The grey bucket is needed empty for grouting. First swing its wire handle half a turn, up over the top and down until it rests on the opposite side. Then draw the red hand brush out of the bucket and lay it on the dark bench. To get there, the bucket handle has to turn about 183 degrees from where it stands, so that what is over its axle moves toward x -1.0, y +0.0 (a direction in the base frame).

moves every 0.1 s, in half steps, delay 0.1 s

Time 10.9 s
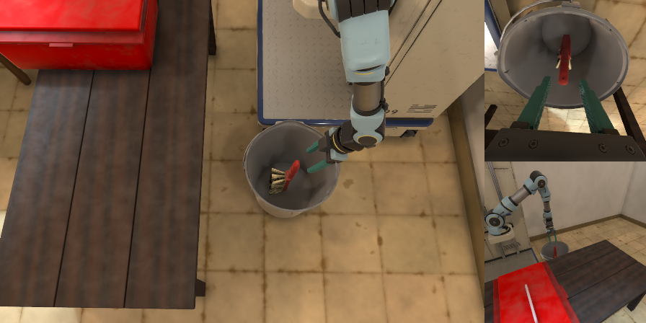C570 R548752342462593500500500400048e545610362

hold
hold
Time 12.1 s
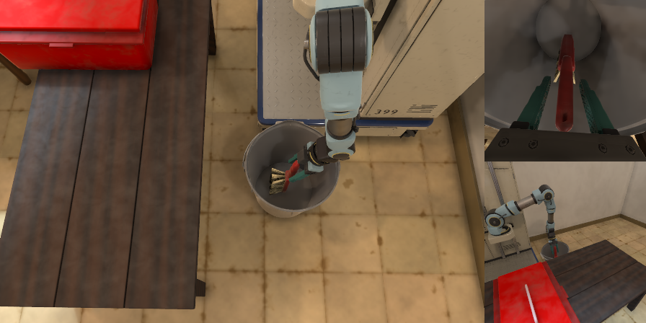C570 R538779343462593500500500400048e543632352

hold
hold
R500498500500500500460
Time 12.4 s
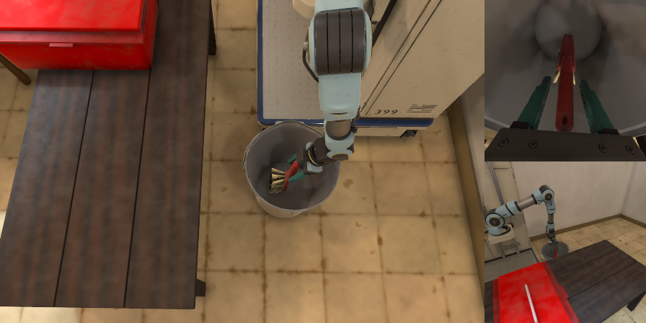C570 R538779343462593500500500400048e543632352

R500498500500500500460
R500498500500500500460
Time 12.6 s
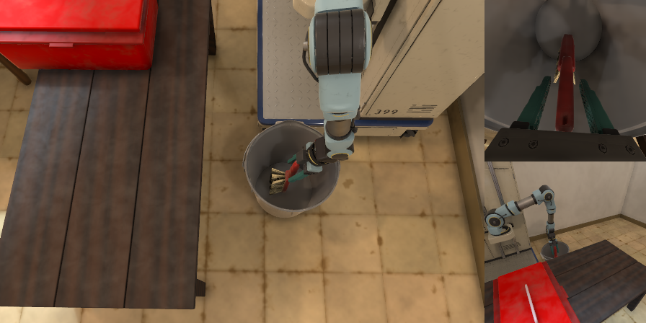C570 R538779343462593500500500400042e543632352

R500498500500500500463
hold
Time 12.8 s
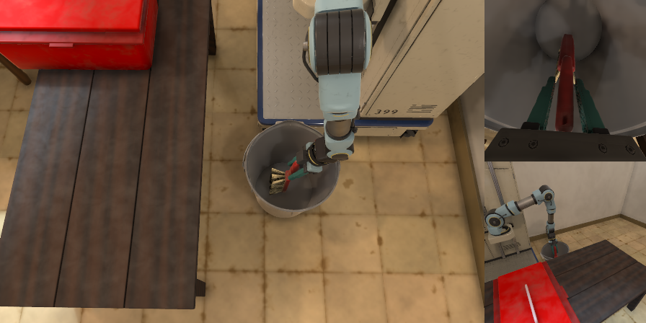C570 R538779343462593500500500400024e543632352

hold
R500494500
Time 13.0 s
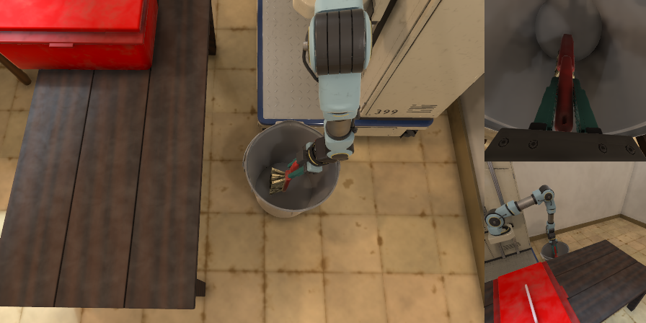C570 R538779343462593500500500400022e543632352

R500466500
R500434500
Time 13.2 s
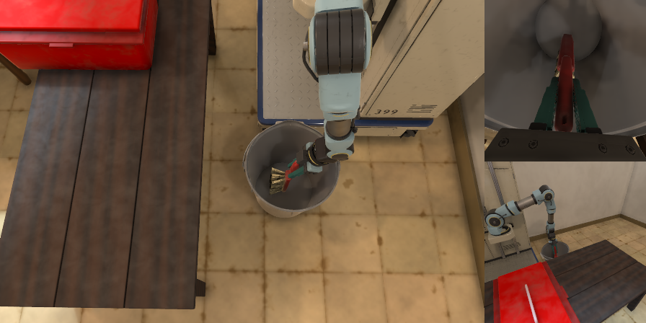C570 R538778343462593501500501400022e542630353

R500406500
R500394500
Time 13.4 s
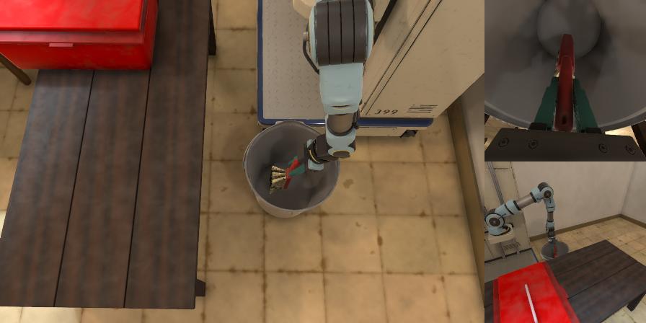C570 R538769343463593500500500400022e542621357

R498390500
R500392500
